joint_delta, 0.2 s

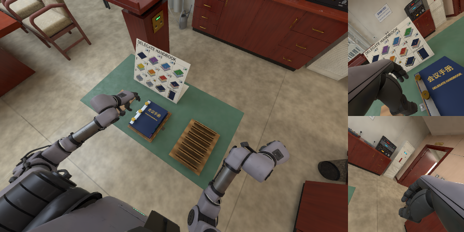R joints 0 -10 120 -44 -67 32, 477 -336 224, 32 -26 -91, 70 -59 41, 15, tips 15 31 125, 22 61 125, 5 62 125, -12 62 121, -31 63 110. L joints -20 49 124 28 -55 28, 423 400 150, 9 -2 -100, -99 5 -9, 62, tips 15 -8 125, 24 -85 126, 5 -85 126, -11 -41 66, -27 -38 60. Torso joints 519. Base. Camera 212 25 807, 35 17 -92, 43 -90 0

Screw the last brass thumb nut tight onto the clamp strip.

R501500499499500500500t500500500i500500500m500501500r500499500l500500500 L516442521371414642501t500500500i500500500m500500500r500500500l500500500 B500500500
